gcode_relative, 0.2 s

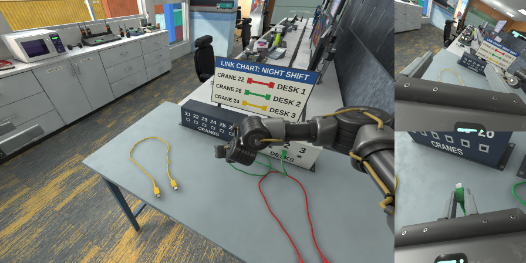R 631 -169 926, 72 5 -69, 5 -100 -1, 17. L 467 362 1212, 89 -44 -7, -42 -89 19, 110. Base. Camera 135 -8 1453, 76 -7 -64, -10 -100 0

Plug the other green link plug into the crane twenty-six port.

T1 G91 G1 X20.0 Y-7.6 Z1.3 A0.2 B-0.2 C-12.8 S0.0
